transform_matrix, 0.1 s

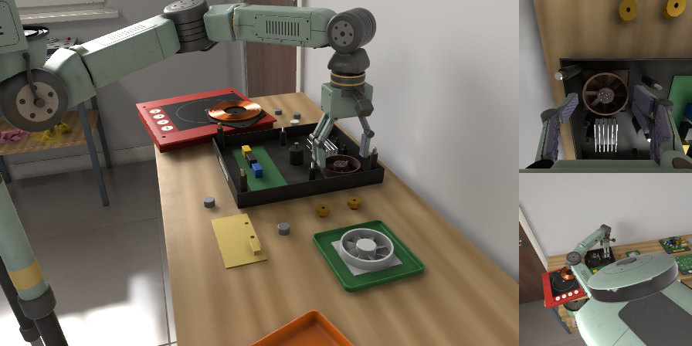R 668 -376 46, 0 0 -100, -86 51 0, 88. Base. Camera 15 -794 441, 61 62 -50, 70 -72 -3
matrix: -0.508 -0.861 -0.002 0.668 -0.861 0.508 0.001 -0.376 0.000 0.002 -1.000 0.046; gripper: 0.088
base: 0.000 0.000 0.000

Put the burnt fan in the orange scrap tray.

matrix: -0.501 -0.866 -0.001 0.668 -0.866 0.501 0.000 -0.377 0.001 0.001 -1.000 0.032
